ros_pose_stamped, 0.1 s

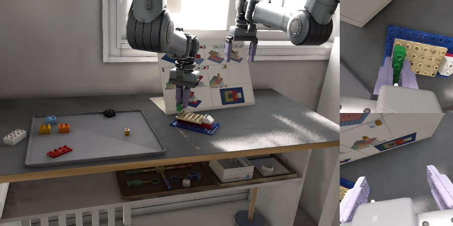R 486 -246 210, 0 0 -100, 0 -100 0, 94. L 372 23 74, 0 0 -100, -66 -75 0, 14. Base. Camera -666 417 486, 88 -30 -38, -30 -95 6
right_pose: {position: {x: 0.4856, y: -0.2463, z: 0.2095}, orientation: {x: 1.000, y: 0.000, z: 0.000, w: 0.000}}
right_gripper: {position: 0.0940}
left_pose: {position: {x: 0.3725, y: 0.0232, z: 0.0739}, orientation: {x: 0.937, y: -0.350, z: 0.002, w: 0.000}}
left_gripper: {position: 0.0143}
base: {forward: 0.0000, left: 0.0000, turn_left: 0.000}

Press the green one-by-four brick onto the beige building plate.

right_pose: {position: {x: 0.4856, y: -0.2462, z: 0.2095}, orientation: {x: 1.000, y: 0.000, z: 0.000, w: 0.000}}
left_pose: {position: {x: 0.3727, y: 0.0241, z: 0.0715}, orientation: {x: 0.937, y: -0.350, z: 0.002, w: 0.000}}
left_gripper: {position: 0.0003}
base: {forward: -0.0001, left: 0.0002, turn_left: 0.000}
